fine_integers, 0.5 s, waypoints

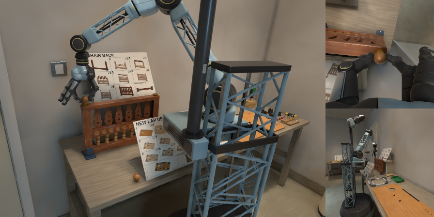R 432 573 1088, -1 0 -100, -26 97 0, 29, tips 0 -27 175, 30 111 168, 0 25 177, -30 111 168. Base. Camera -726 640 1469, 85 -38 -35, -39 -92 6
43228,57270,108821,4078,-31087,-11,2859,0,-2672,17548,3034,11064,16822,0,2517,17748,-3034,11105,16815,0,0,0

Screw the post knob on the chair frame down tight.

43223,57206,108795,4538,-31027,-4,1428,0,-987,16963,3034,9938,17472,0,-220,16666,-3034,10046,17406,0,0,2
